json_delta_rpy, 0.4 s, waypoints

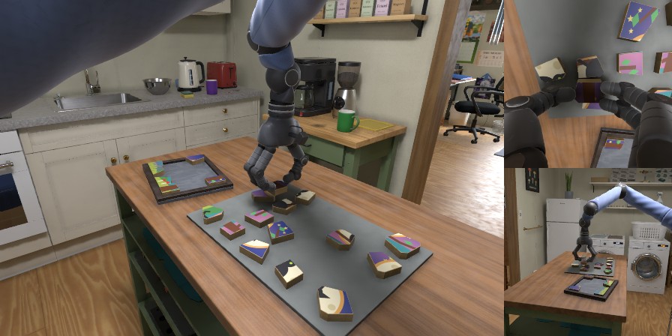R 756 -99 63, -2 0 -100, -99 15 2, 38, tips 0 -31 159, 15 28 160, -15 30 160. Base. Camera 259 -584 403, 60 70 -39, 76 -65 0

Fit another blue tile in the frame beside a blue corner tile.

{"arm": {"position": {"x": -48.1, "y": 96.8, "z": 0.1}, "rotation": {"roll": 0.5, "pitch": 0.2, "yaw": 36.5}, "grip": 0.15, "thumb": {"thumb_x": 0.0, "thumb_y": 2.0, "thumb_z": -1.0}, "index": {"index_x": 0.0, "index_y": -2.0, "index_z": -0.9}, "middle": {"middle_x": 0.0, "middle_y": -2.1, "middle_z": -0.1}}, "base": {"forward": -0.1, "left": 0.0, "turn_left": 0.0}}
